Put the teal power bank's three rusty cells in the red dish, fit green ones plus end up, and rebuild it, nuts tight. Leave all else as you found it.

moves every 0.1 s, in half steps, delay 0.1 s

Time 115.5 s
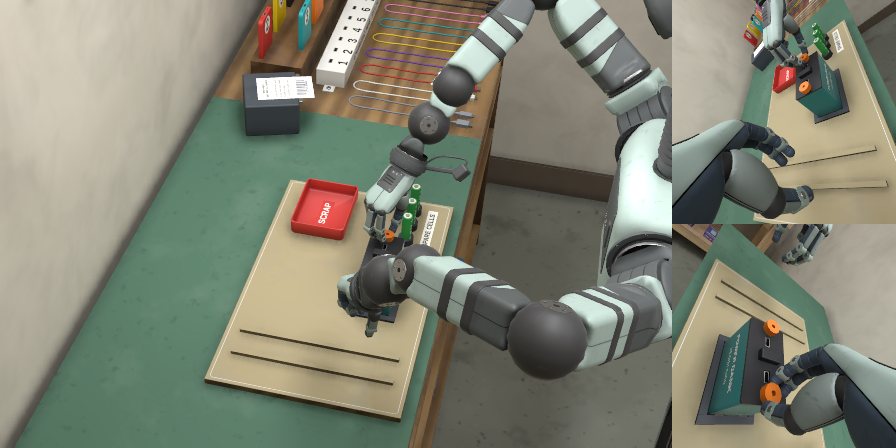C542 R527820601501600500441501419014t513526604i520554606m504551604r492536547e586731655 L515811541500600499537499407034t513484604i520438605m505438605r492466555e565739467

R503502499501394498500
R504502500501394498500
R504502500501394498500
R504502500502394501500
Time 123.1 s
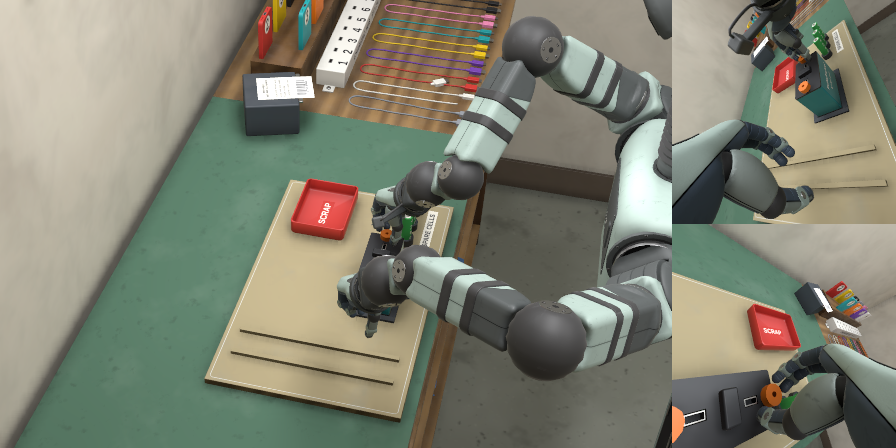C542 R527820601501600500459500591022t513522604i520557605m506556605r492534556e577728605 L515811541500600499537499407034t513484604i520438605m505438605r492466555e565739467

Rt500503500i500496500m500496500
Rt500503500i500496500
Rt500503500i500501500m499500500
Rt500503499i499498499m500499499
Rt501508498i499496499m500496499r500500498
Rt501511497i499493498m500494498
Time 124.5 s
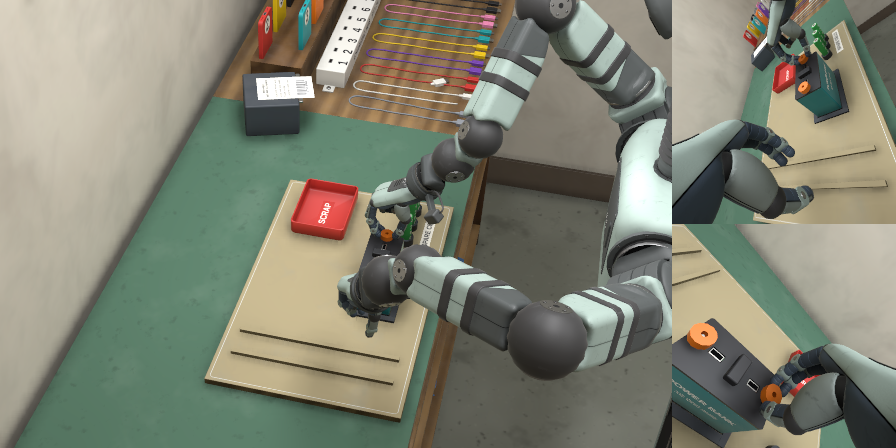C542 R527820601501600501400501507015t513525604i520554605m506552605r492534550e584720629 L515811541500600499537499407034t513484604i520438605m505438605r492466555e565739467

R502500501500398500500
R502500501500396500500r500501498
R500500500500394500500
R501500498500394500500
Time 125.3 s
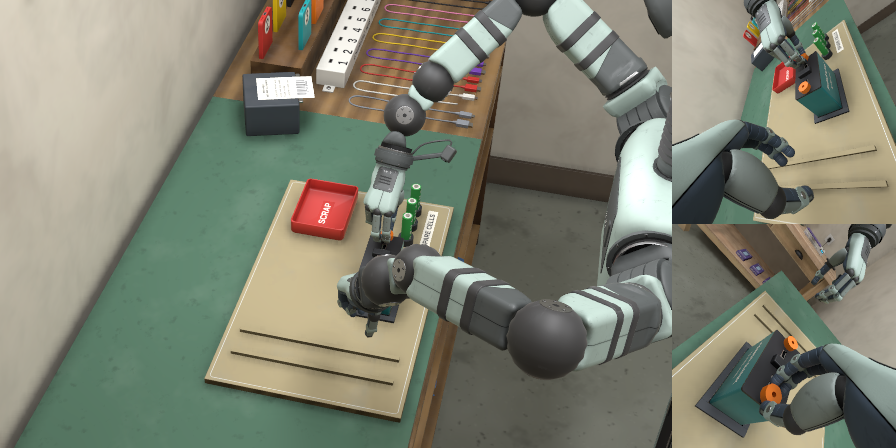C542 R526820601501600500482500402015t513525604i520554605m506552605r492536547e582732651 L515811541500600499537499407034t513484604i520438605m505438605r492466555e565739467

R504500498500394500500
R506500499501394498500
R506500499501394498500
R506502499500394500500
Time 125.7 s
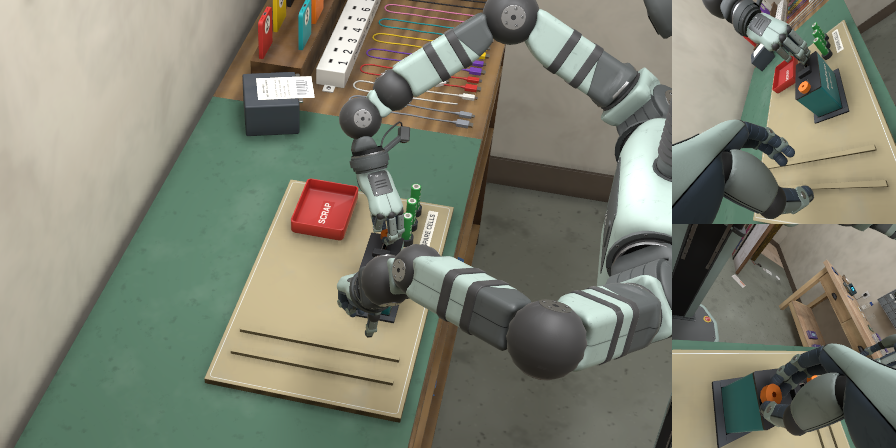C542 R527820601501600500558500418015t513525604i520554605m506552605r492536547e572739638 L515811541500600499537499407034t513484604i520438605m505438605r492466555e565739467

R507502500500394500500
R507502500500394500500
R507502500501396498500
R506502502503396499500e492518415
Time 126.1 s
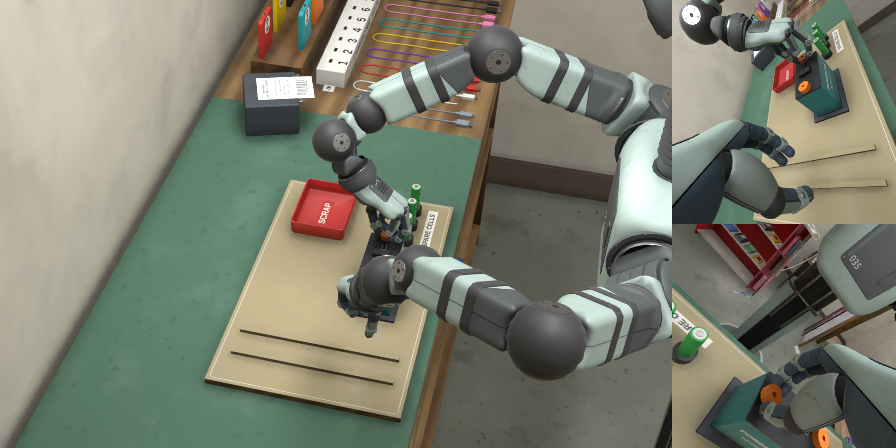C542 R527820601501600500599499483015t513525604i520554605m506552605r492536547e566746621 L515811541500600499537499407034t513484604i520438605m505438605r492466555e565739467

R506502502502402501500
R506500502500420500500e501510442
R506500502500446500500e497518467
R506502502500474500500
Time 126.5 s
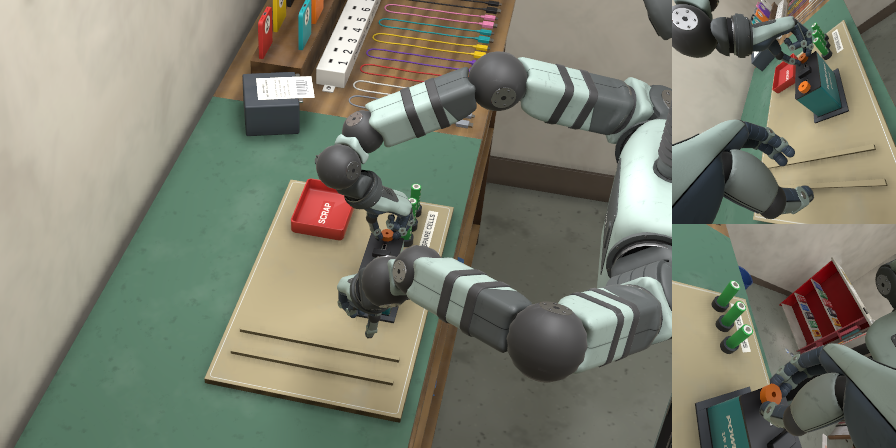C542 R527820601500600500590499543015t513525604i520554605m506552605r492536547e567747608 L515811541500600499537499407034t513484604i520438605m505438605r492466555e565739467

hold
hold
Rt499510497i500495499m499497499
R504500500500504500500t500504499i500498499m500499499
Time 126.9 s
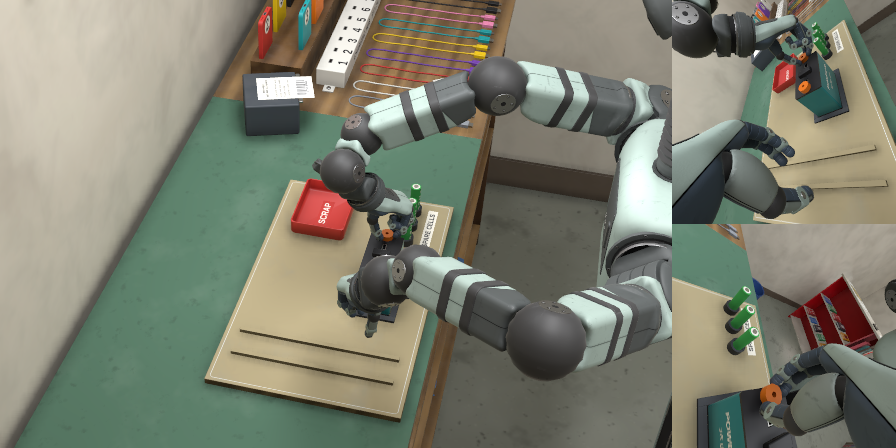C542 R527820601501600501590499544015t513525604i520554605m506552605r492536547e567747607 L515811541500600499537499407034t513484604i520438605m505438605r492466555e565739467

R503500502500508500500t500499500i499500500m501500500
R503500502500514500500i499501500m501501500
R503500502500530500500m500501500
R503500502499552502500t500499500i500501500m500501500
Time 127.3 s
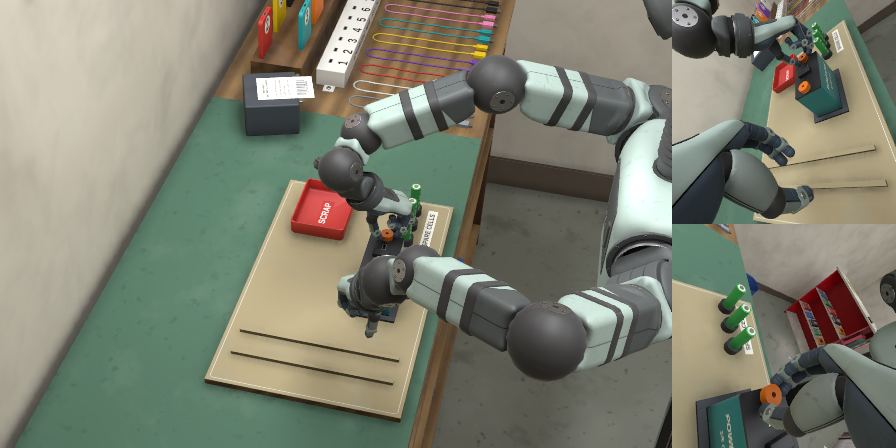C542 R527820600501600501596499528018t513523604i519555605m506553605r492536547e566748610 L515811541500600499537499407034t513484604i520438605m505438605r492466555e565739467

R502498504499576502500t500498500i500503500m500502500
R502498504500594500500t500496500i500504500m500504500
R502498504500602500500i500503500
R502498501499604502500t500498500m500504500r500499504
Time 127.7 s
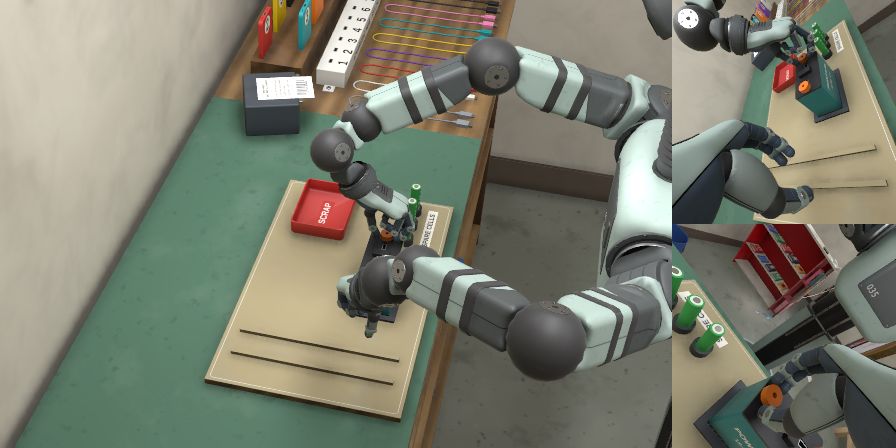C542 R527820601501600501592500460026t512519604i519558605m506557605r492536547e566746624 L515811541500600499537499407034t513484604i520438605m505438605r492466555e565739467

R502496501499604502500m499503500r500498505
R502496501500604500500i500501500r500498506
R503496502500604500500r500499505
R502498504499604502500
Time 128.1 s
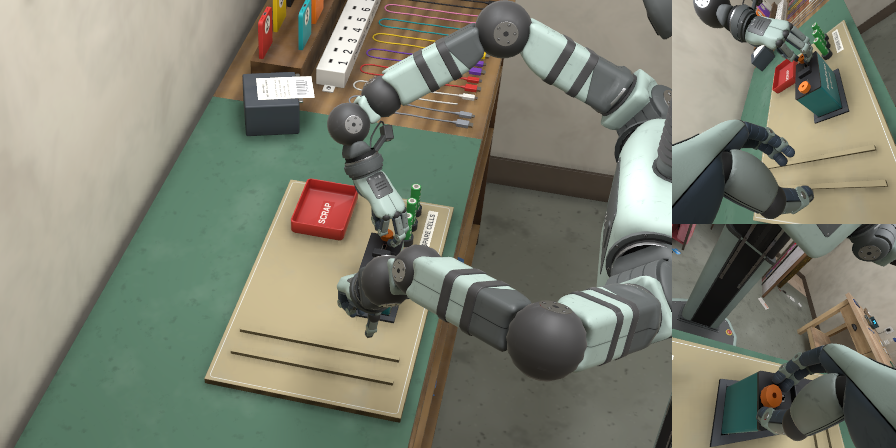C542 R527820601501600501546500411028t512519604i519559605m505559605r492534553e573737639 L515811541500600499537499407034t513484604i520438605m505438605r492466555e565739467

R501498503499602502500r500500502e548468563
R501498503499602502500
R502498501499604502500r500500501
R502498501499604502500
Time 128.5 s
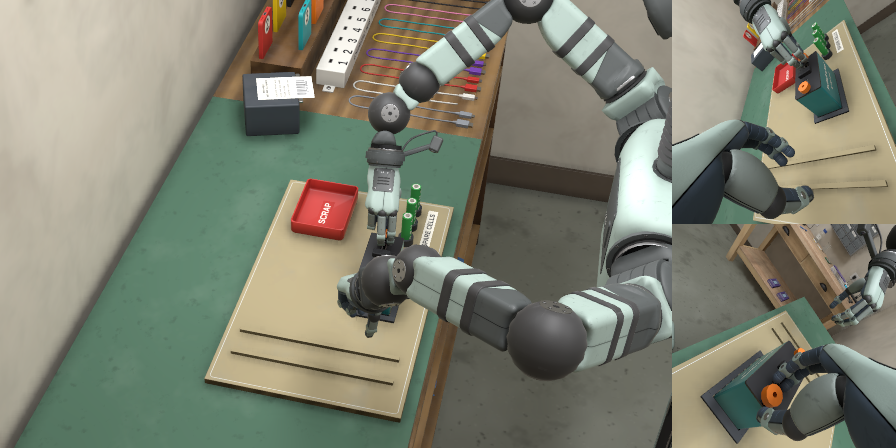C542 R527820601501600500470501404028t512519604i519559605m505559605r492534555e584730651 L515811541500600499537499407034t513484604i520438605m505438605r492466555e565740467

R502498501500604500500
R502498501502604501500
R502498501501604503500
R502498501499604502500
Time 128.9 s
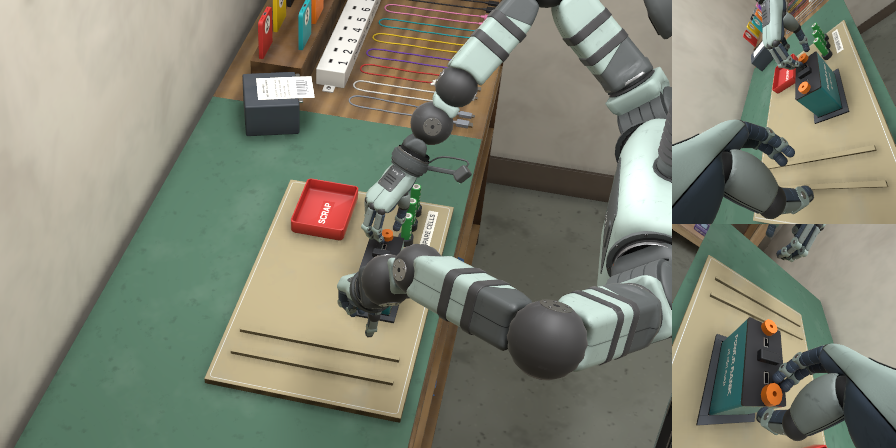C542 R527820601501600501412502452028t512519604i519560605m505559605r492534555e588722646 L515811541500600499537499407034t513484604i520438605m505438605r492466555e565739467

R501498498499604502500
R501498498499604502500
R501498498499606502500e475500382
R502498501500606500500
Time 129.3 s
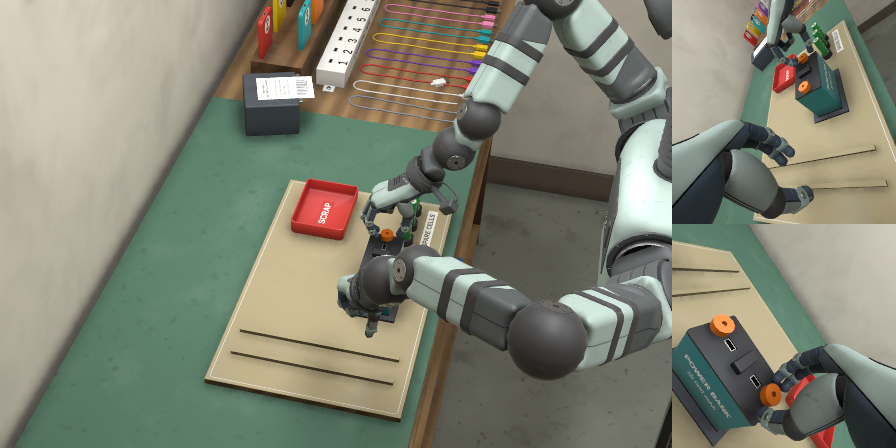C542 R527820601501600500404501527028t512519604i519560605m505559605r492534555e585718623 L515811541500600499537499407034t513484604i520438605m505438605r492466555e565739467

R503500502500606500500
R503500502500602500500
R504500500499586502500e467546451
R504500500499564502500
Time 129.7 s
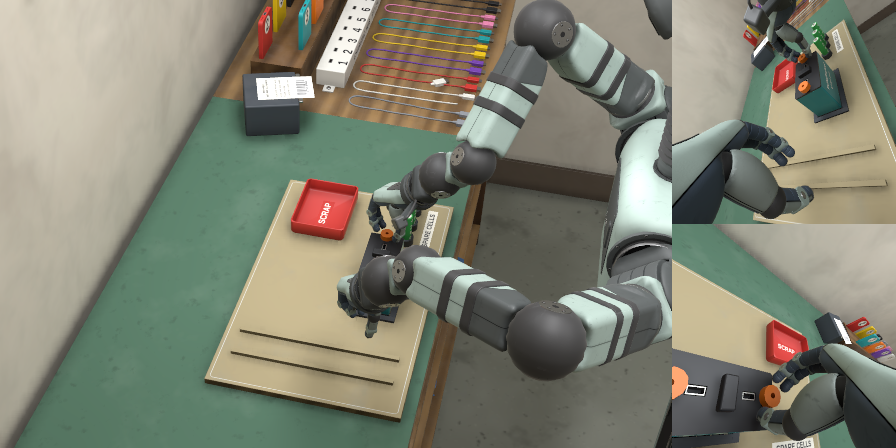C542 R527820601501600500446500584028t512519604i519560605m505559605r492534555e580725607 L515811541500600499537499407034t513484604i520438605m505438605r492466555e565739467

R505500503500534500500e481528485
hold
R503498502500502500500
hold
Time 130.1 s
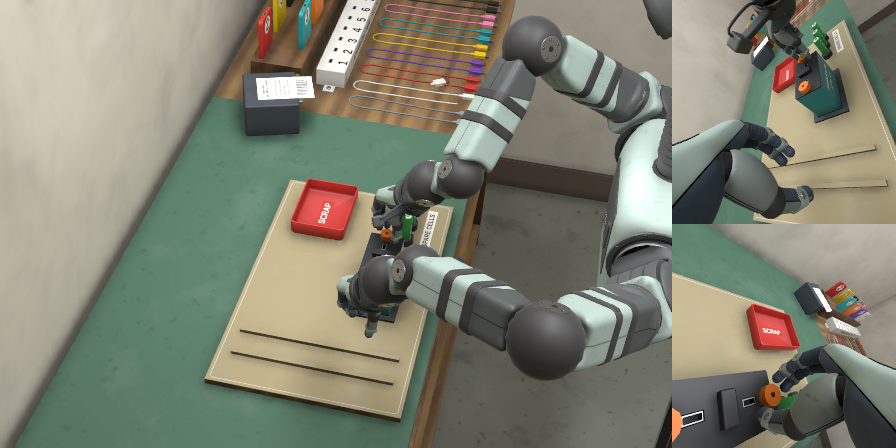C542 R527820601501600500460500592028t512519604i519560605m505559605r492534555e577728605 L515811541500600499537499407034t513484604i520438605m505438605r492466555e565739467

hold
R502500501
hold
hold
R503500502
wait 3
Rt500503500i500497500m500497500
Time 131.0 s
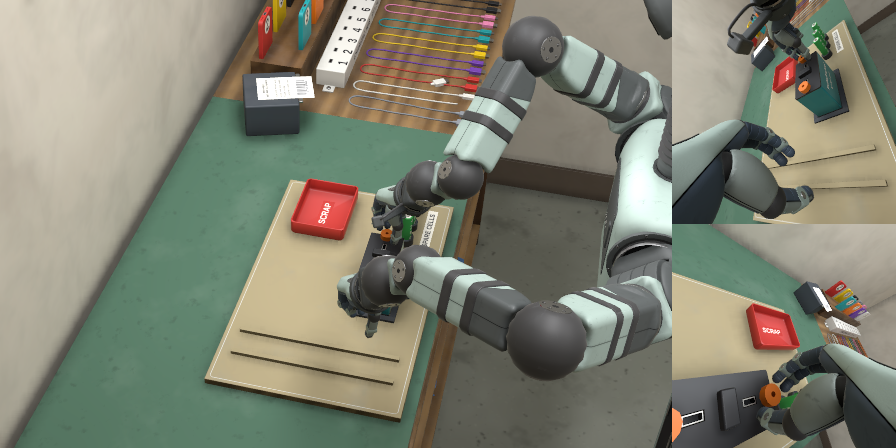C542 R527820601501600500460500592028t512519604i519559605m505559605r492534555e577728605 L515811541500600499537499407034t513484604i520438605m505438605r492466555e565739467

Rt500504500i500496500m500496500
Rt500504500i500496500
Rt500503500i500496500m500496500
R502500501t500503500i500496500m500496500
Rt500503500i500498500
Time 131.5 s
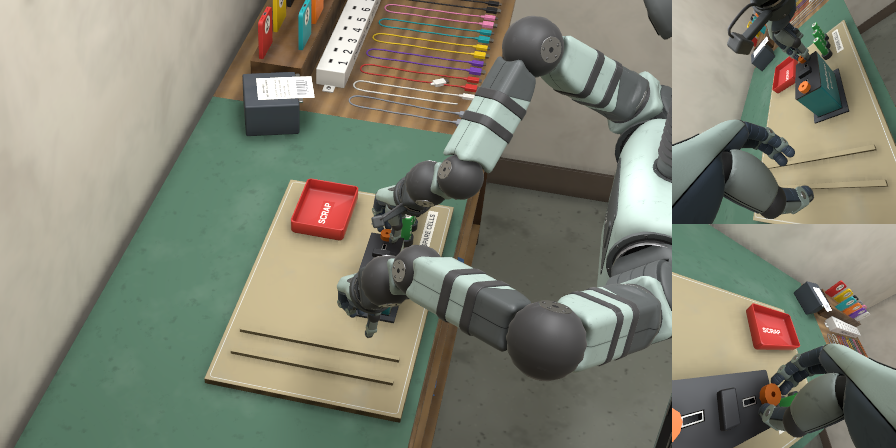C542 R527820601501600500460500592019t513523604i520555605m505554605r492534555e577728605 L515811541500600499537499407034t513484604i520438605m505438605r492466555e565739467

Rt500501500i500499500m500501500
Rt501506498i500497499m500499499r500500499
Rt501510497i499495498m500496498r500500497
Rt501511497i499494498
R503500502500486500500t501511497i499493498m500495499
R503500502500464500500t501509498i500494499m500497499r500500498
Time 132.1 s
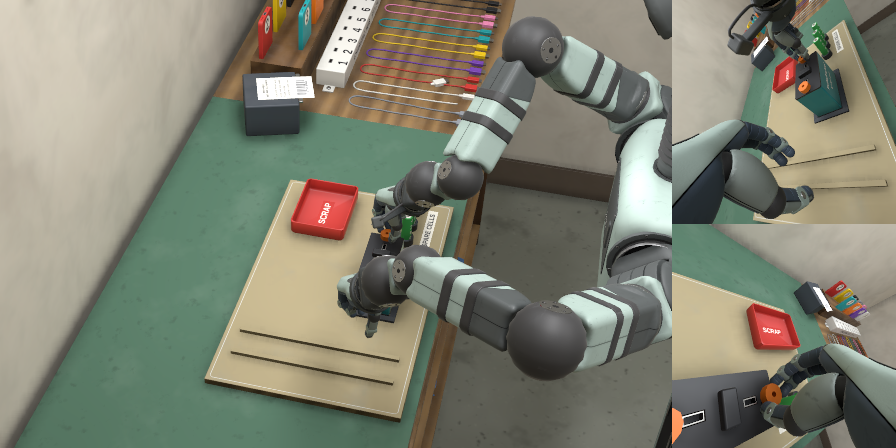C542 R527820601501600500459500591015t512525604i519554605m505552604r492534553e578728606 L515811541500600499537499407034t513484604i520438605m505438605r492466555e565739467

R501498503500438500500t501507499i500495499m500498500r500500498
R501498503500414500500r500500498
R501500503500400500500t501507498r500500498
R501500503500396500500m500498499r500500498
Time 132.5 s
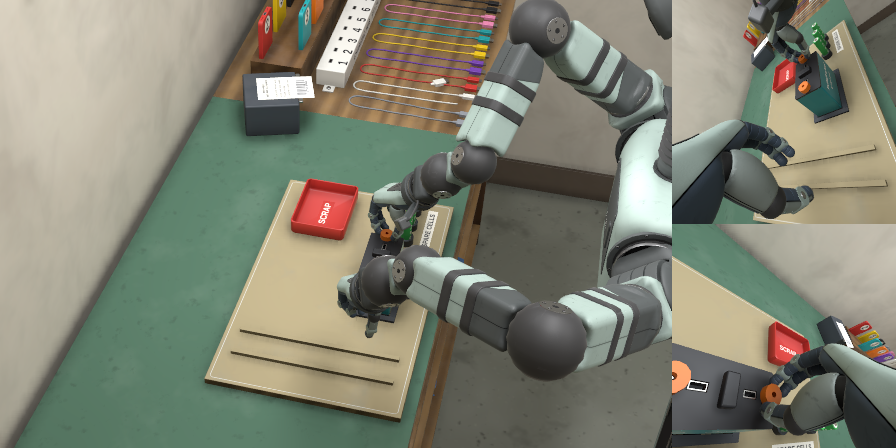C542 R527820601501600501419501559016t513525604i520554605m505552605r492534551e582721618 L515811541500600499537499407034t513484604i520438605m505438605r492466555e565739467

R502500501500396500500
R502500501500398500500t501509498i499494499m500497499r500501498e519514628
R502500501500398500500t500510497i499494498
R502500501500396500500
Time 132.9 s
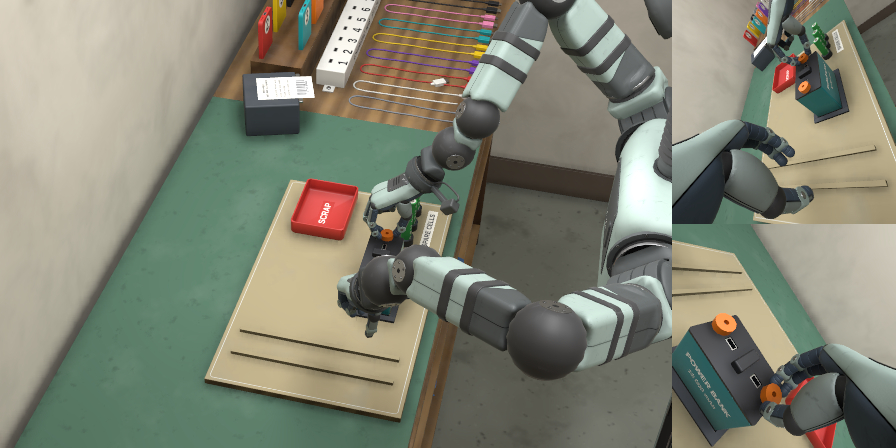C542 R527820601501600501401501487015t513525604i520554606m505552605r492534548e587722643 L515811541500600499537499407034t513484604i520438605m505438605r492466555e565739467

R502500501500394500500t500511497i499493498r500501499
R502500501500392500500m500496498
R501500498500392500500t500510497
R501502498500392500500r500501500
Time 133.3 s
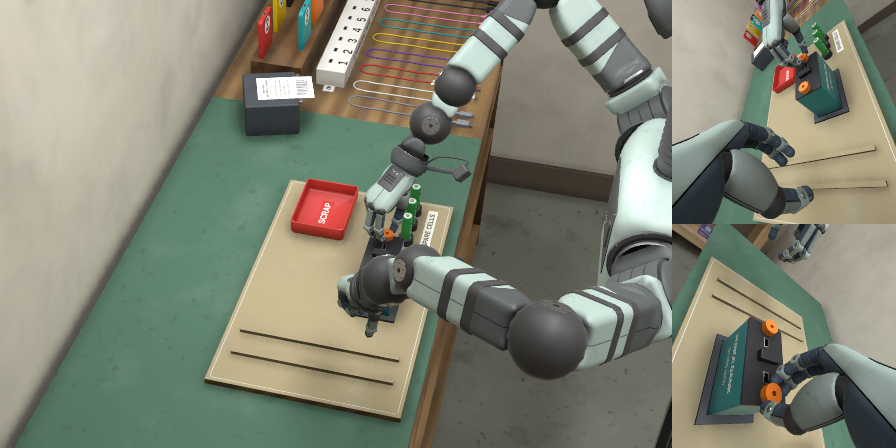C542 R527820601501600500439501421015t513526604i520554605m505552605r492535547e586729654 L515811541500600499537499407034t513484604i520438605m505438605r492466555e565739467

R503500499500394500500
R504500500501394498500
R506502499501394498500
R506502499500394500500
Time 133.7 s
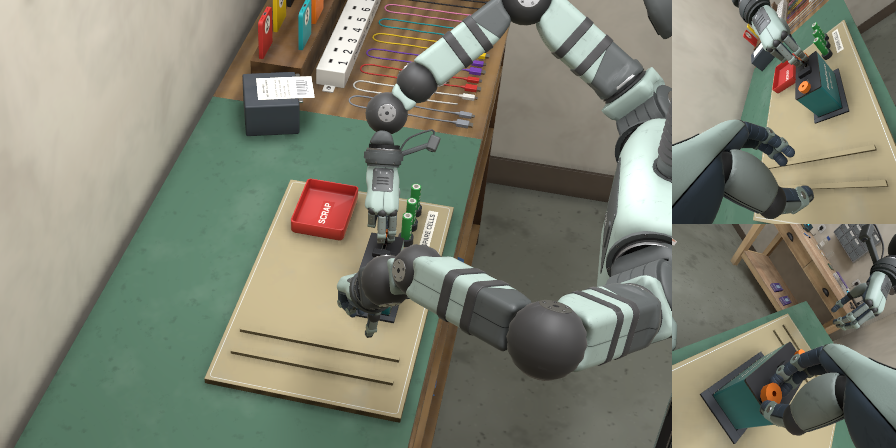C542 R526820601501600500514500401015t513526604i520554605m505552604r492536547e577736645 L515811541500600499537499407034t513484604i520438605m505438605r492466555e565739467

R506502499500394500500
R507502500501394498500
R507502500503394499500
R507502500502394501500
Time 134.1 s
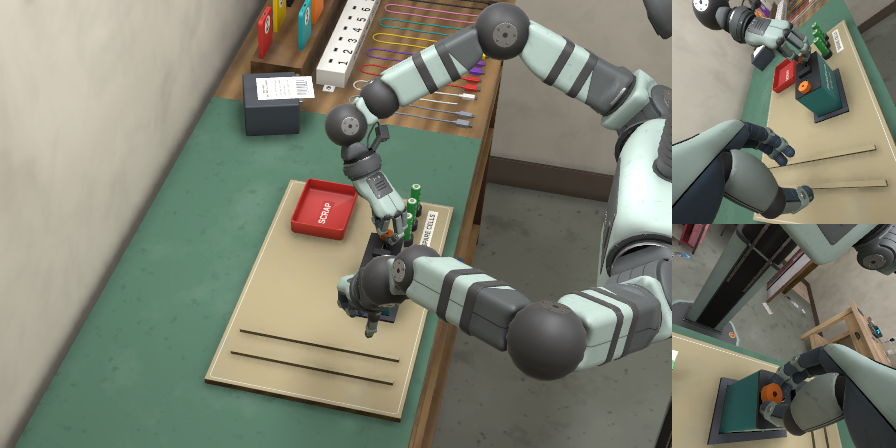C542 R527820601500600500586500448015t513525604i520554605m505552604r492536547e568743629 L515811541500600499537499407034t513484604i520438605m505438605r492466555e565739467

R507502500500394500500
R506502502501394498500e492520415
R506502502501404498500
R506502502500424500500e500512443
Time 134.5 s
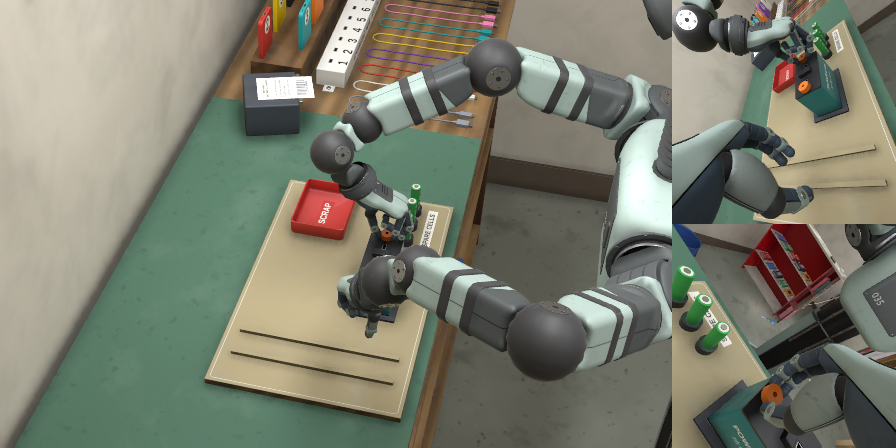C542 R527820601501600500599499514015t513525604i520553605m505552604r492536547e566746612 L515811541500600499537499407034t513484604i520438605m505438605r492466555e565739467

R506502502500448500500e497516467
R506502502502476501500
hold
hold
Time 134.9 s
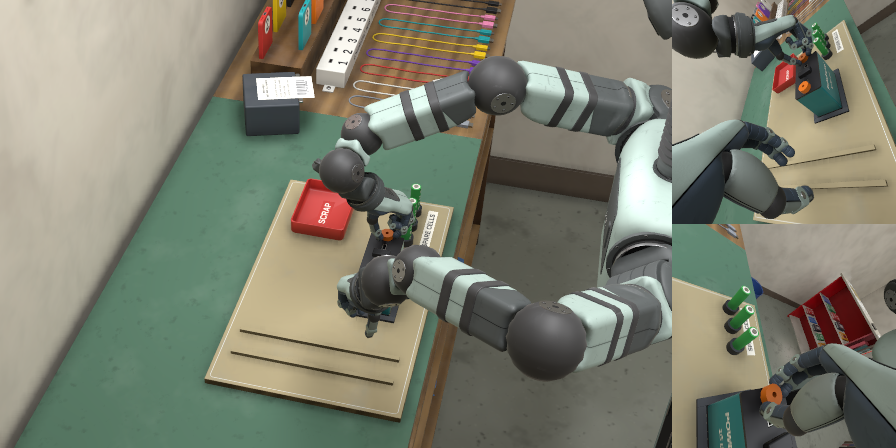C542 R527820601501600501589499545015t513525604i520553605m505551604r492536547e567747607 L515811541500600499537499407034t513484604i520438605m505438605r492466555e565739467

Rt501509498i499495499m500498500
R504502500500504500500t500503499i500498499m500499500
R504500500500508500500t500499500i500501500m500501500
R503500502499516502500
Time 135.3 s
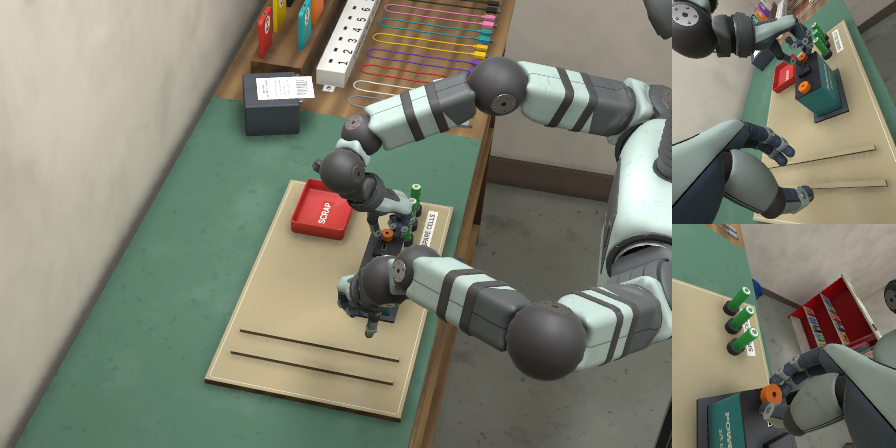C542 R527820601501600501590499543017t513524604i520554605m505552604r492536547e566747608 L515811541500600499537499407034t513484604i520438605m505438605r492466555e565739467

R503502502499532502500i500501500m500501500
R504500500500552500500t500499500i500501500m500501500
R503500502500576500500t500497500i500503500m500503500
R502498504500594500500t500496500i500504500m500504500
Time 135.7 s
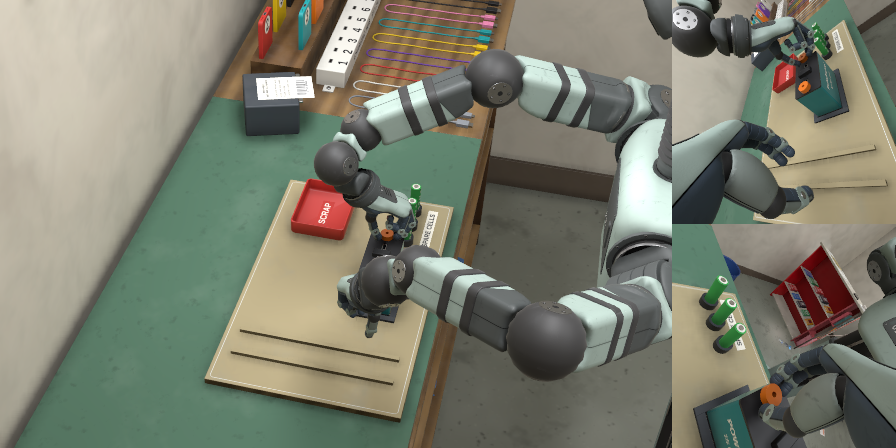C542 R527820600501600501600499507020t512522604i520556605m505554604r492536547e566747616 L515811541500600499537499407034t513484604i520438605m505438605r492466555e565739467

R502498504499604502500i500503500
R502496501499604502500t500499500i500502500m500503500r500499503
R502496501500604500500m500503501r500499504
R502498501500604500500r500499504
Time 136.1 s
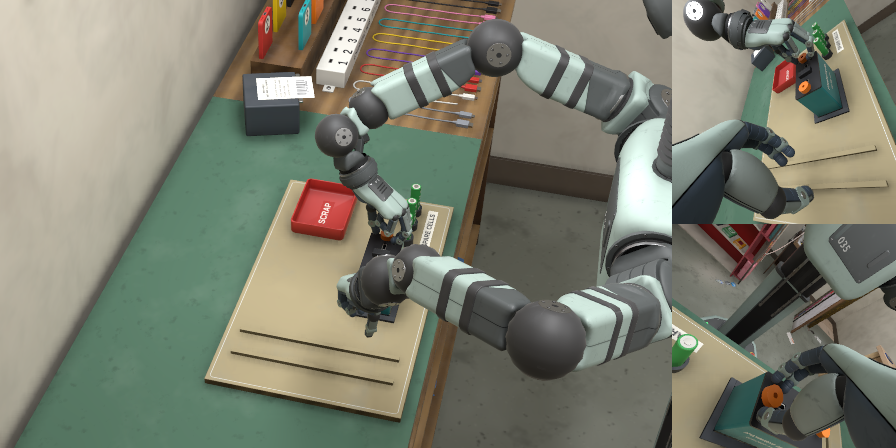C542 R527820601501600501569500428027t512519604i520559605m505558605r492535550e569742632 L515811541500600499537499407034t513484604i520438605m505438605r492466555e565739467

R502498501499604502500r500499504
R502496504499602502500r500499504
R502498504499602502500e548468563
R501498503499604502500
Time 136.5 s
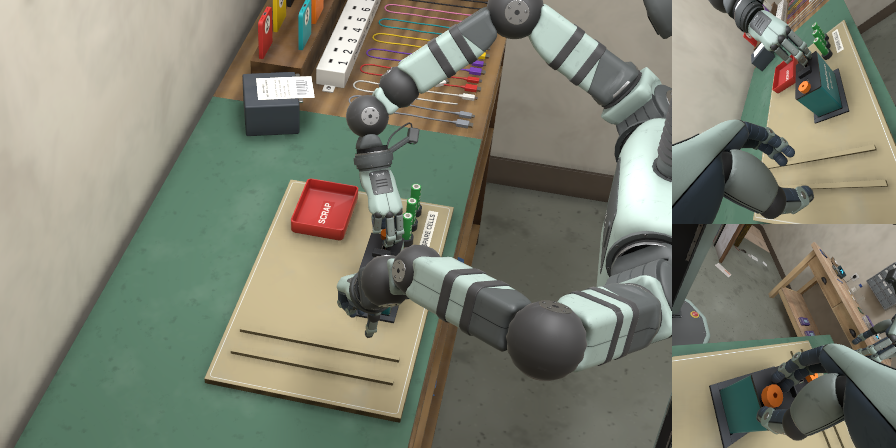C542 R527820601501600501509500400027t512519604i520559605m505559605r492534554e579733646 L515811541500600499537499407034t513484604i520438605m505438605r492466555e565739467

R501498503499604502500r500500501
R502498501500604500500
R502498501500604500500
R502498501501604503500
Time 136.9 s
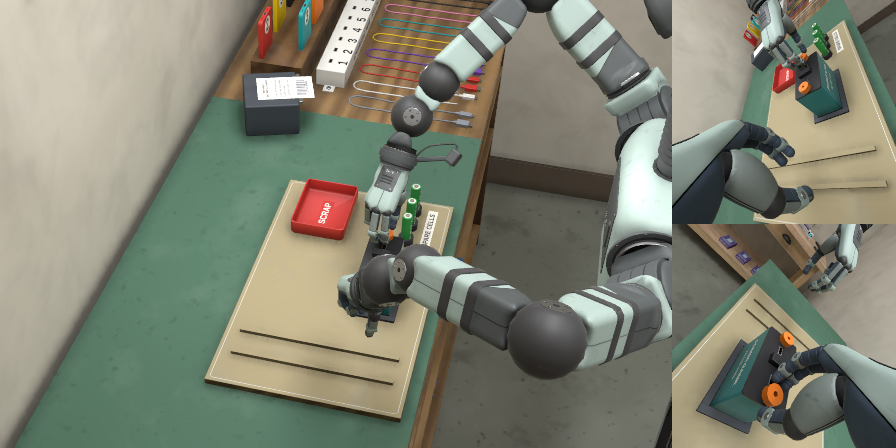C542 R527820601502600500436501423027t512519604i520559605m505559605r492534555e587726651 L515811541500600499537499407034t513484604i520438605m505438605r492466555e565739467

R503498499501604503500
R503498499499604502500
R501498498499604502500
R501498498500604500500
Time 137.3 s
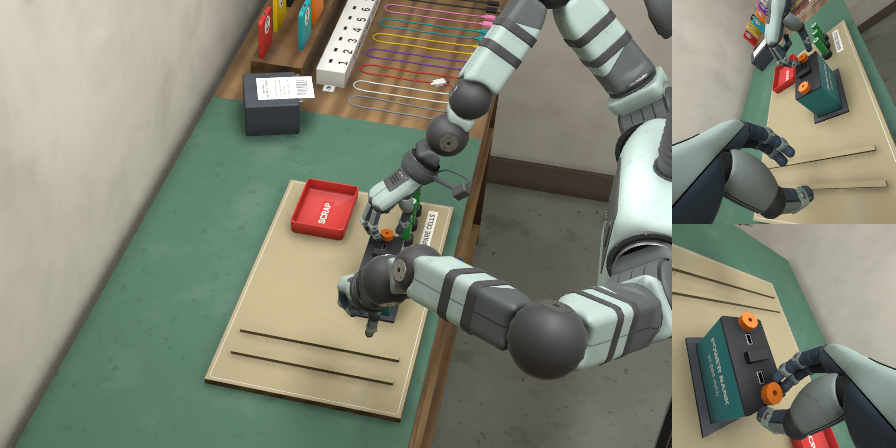C542 R527820601501600500401501489027t512520604i520559605m505559605r492534555e587719636 L515811541500600499537499407034t513484604i520438605m505438605r492466555e565739467

R501498498500604500500
R502498501499606502500
R503500502499606502500
R503500502499604502500e470542424
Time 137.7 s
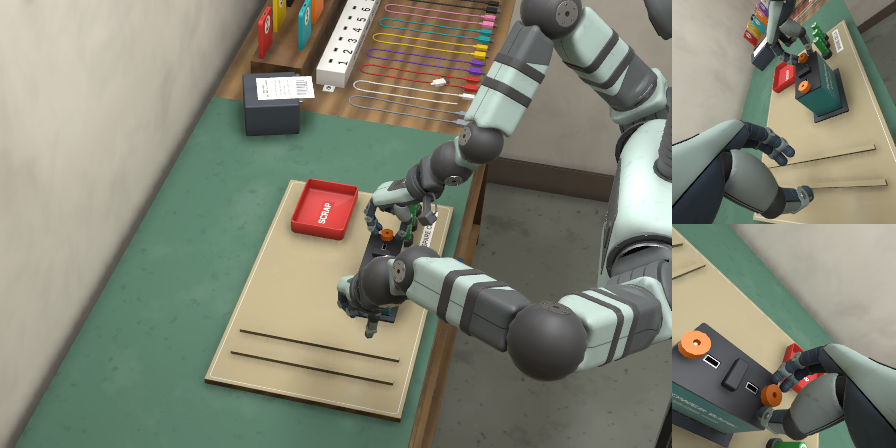C542 R527820601501600500421501562027t512520604i520559605m505559605r492534555e583720612 L515811541500600499537499407034t513484604i520438605m505438605r492466555e565739467

R503500502502586501500e464548456
R503500502500564500500
R503500502500534500500
hold
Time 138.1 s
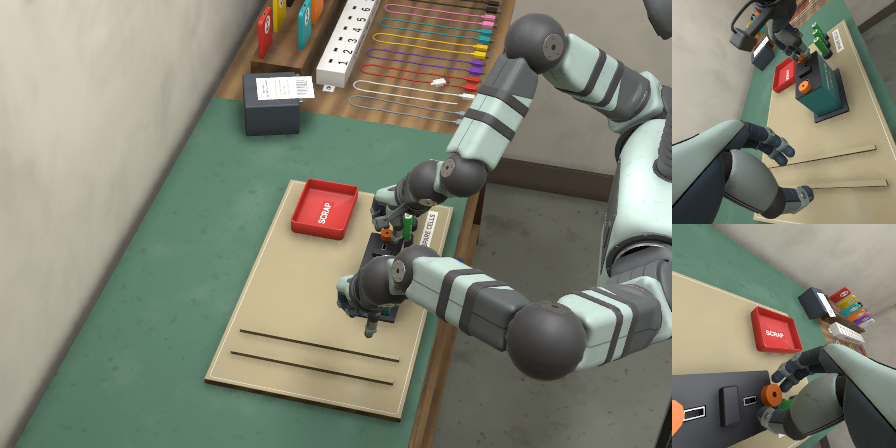C542 R527820601501600500459500591027t512520604i520559605m505559605r492534555e578728605 L515811541501600499537499407034t513484604i520438605m505438605r492466555e565739467

hold
R503498502500500500500
hold
Rt500501500i499498500m500498500
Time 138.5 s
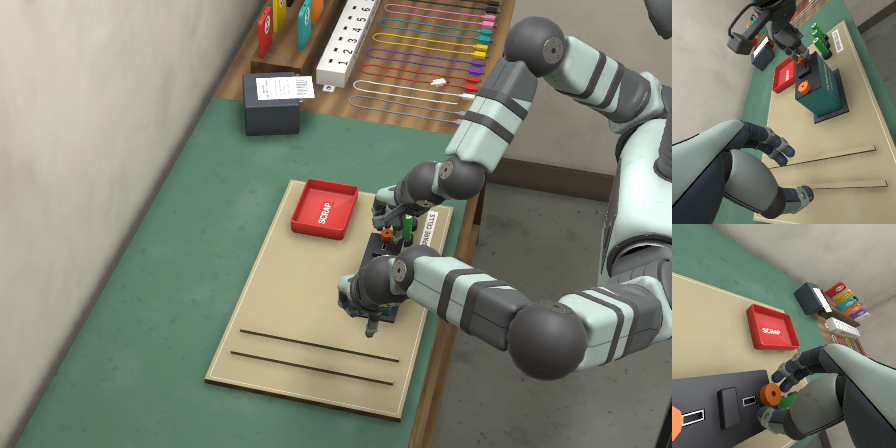C542 R527820601501600500460500592027t512520604i520559605m505559605r492534555e578728605 L515811541500600499537499407034t513484604i520438605m505438605r492466555e565739467

Rt500504500i499495500m500495500
Ri500495500m500495500
Rt500504500i500495500m500495500
Rt500503500i500499500
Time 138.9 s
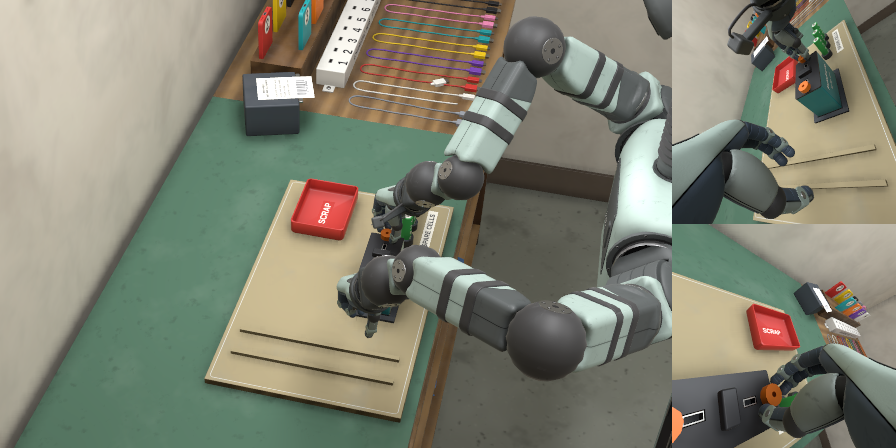C542 R527820601501600501460500591018t513523604i520555606m505553605r492534555e578728605 L515811541500600499537499407034t513484604i520438605m505438605r492466555e565739467

Rt500503501m500498500
Rt500501499i500497499
Rt501506498i499494498m500497498r500500499
Rt501510497i499492498m500494498r500500497
Rt501511497m500494497
R503498502500496500500t501511497i499492498
R502498501500476500500m500495498r500500498
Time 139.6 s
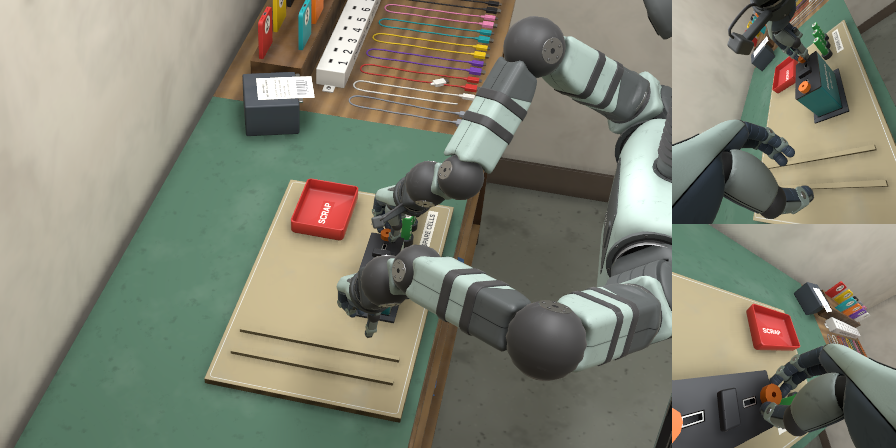C542 R527820601501600501459500591015t513525604i520553605m505551605r492534552e578728605 L515811541500600499537499407034t513484604i520438605m505438605r492466555e565739467

R502498501500452500500r500500498
R502498501499426502500i499493498r500500498e514472556
R501498503500406500500
R501498503500396500500r500500498
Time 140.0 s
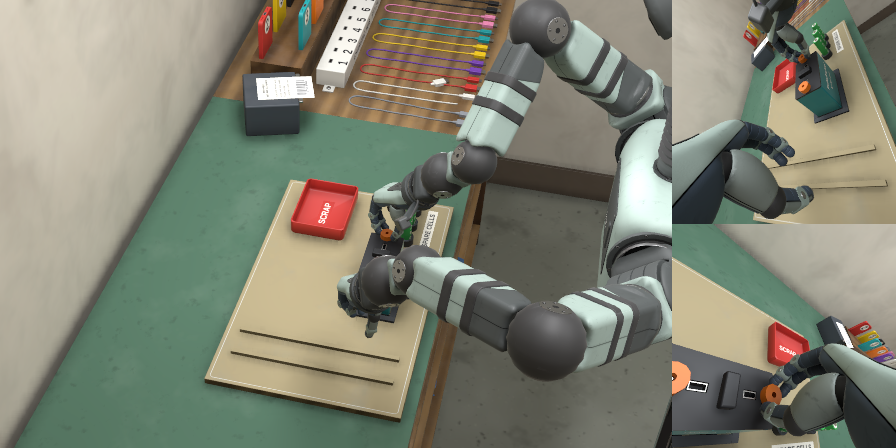C542 R527820601501600501419500559015t513525604i520553605m505551605r492534550e581722616 L515811541500600499537499407034t513484604i520438605m505438605r492466555e565739467

R502498501500396500500
R502500501500396500500
R502500501500398500500r500501498
R502500501500398500500
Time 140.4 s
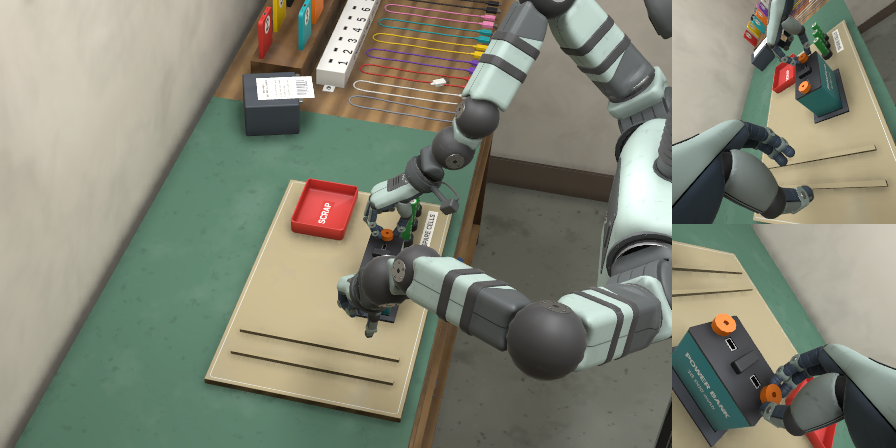C542 R527820601501600501401501486015t513525604i520553605m505551605r492534548e586721640 L515811541500600499537499407034t513484604i520438605m505438605r492466555e565739467

R502500501500394500500e511542595
R502500501500392500500
R502500501500392500500r499501499
R503500499501394498500
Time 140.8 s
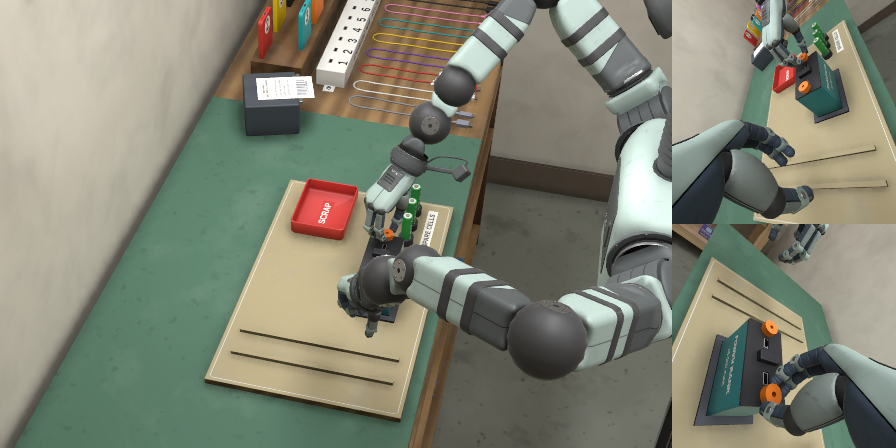C542 R527820601501600500447500415015t513525604i520553605m505551605r491536547e587728654 L515811541500600499537499407034t513484604i520438605m505438605r492466555e565739467

R503500499501394498500
R503500499500392500500
R504500500500392500500
R504500500500394500500
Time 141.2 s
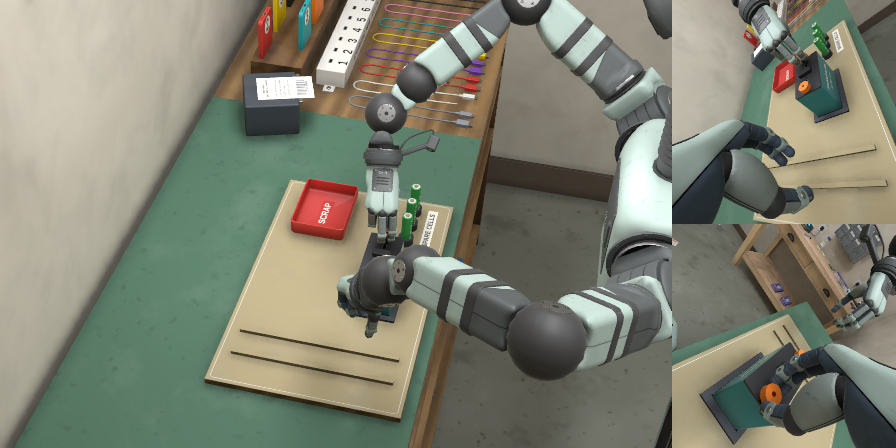C542 R526820601501600500514500401015t513525604i520553605m505551605r491536546e578735647 L515811541500600499537499407034t513484604i520438605m505438605r492466555e565739467

R504502500500396500500
R506502502500396500500
R506502502501394498500
R506502502503394499500
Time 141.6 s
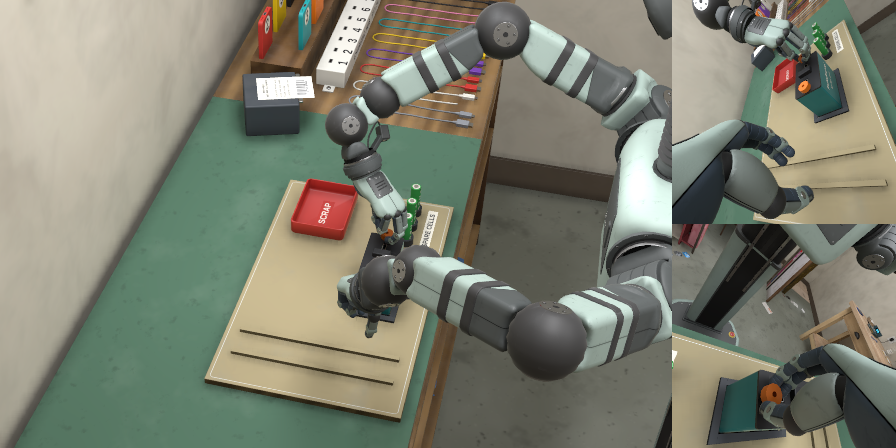C542 R527820601501600500580499440015t513525604i520553605m505551605r491536546e569742631 L515811541500600499537499407034t513484604i520438605m505438605r492466555e565739467

R506502502502394501500
R506502502500394500500e488520414
R506502502501396498500
R506500502501414498500e499514433
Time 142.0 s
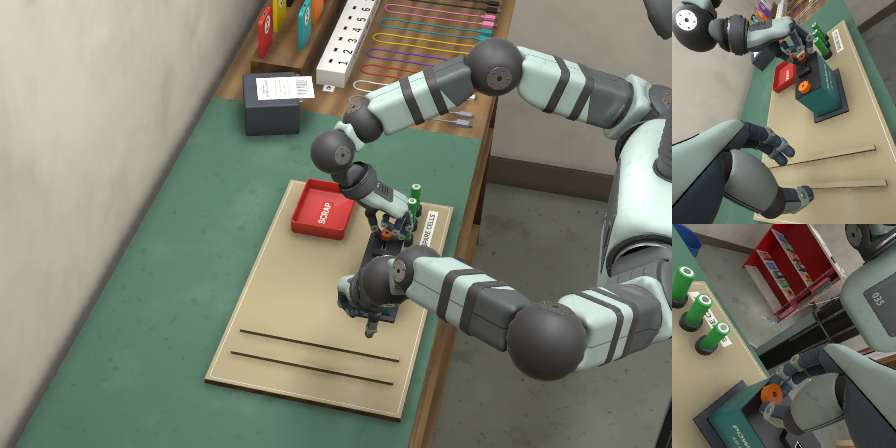C542 R527820600501600500597499523015t513525604i520553605m505551605r491536546e566746614 L515811541500600499537499407034t513484604i520438605m505438605r492466555e565739467

R505502503500436500500e499516457
R505502503500464500500
R505502503500486500500
R503502502
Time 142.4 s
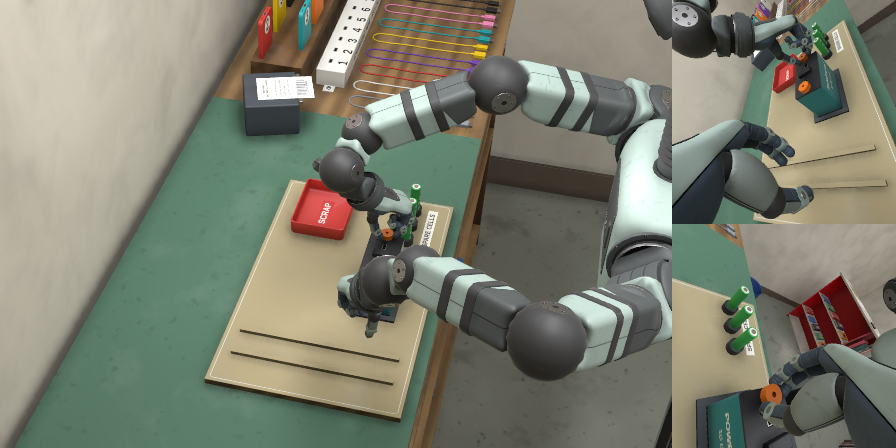C542 R527820601501600500589499545015t513525604i520553605m505551605r491536546e567747607 L515811541500600499537499407034t513484604i520438605m505438605r492466555e565739467

Rt499512497m500497499
Rt499509497i499495498
R503500502499504502500t500504499i500498499m500499499
R504500500499506502500t501500500i500501500m500500499
